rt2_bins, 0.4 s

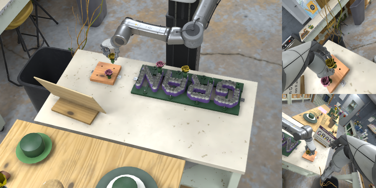R 384 -302 468, 0 0 -100, 100 0 0, 104, tips 9 -10 133, 25 112 135, 7 113 135, -11 113 131. L 520 -216 122, 1 0 -100, 24 97 0, 36, tips 14 -24 134, 25 -77 135, 6 -77 135, -11 -45 63. Base. Camera 1744 552 1460, -58 -29 -76, -39 92 -5

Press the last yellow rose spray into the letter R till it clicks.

0 128 128 128 128 128 128 0 128 128 128 128 128 128 128 128 128 128 128 128 122 171 183 128 128 128 202 127 128 128 128 128 128 128 128 128 128 127 126 128 128 128
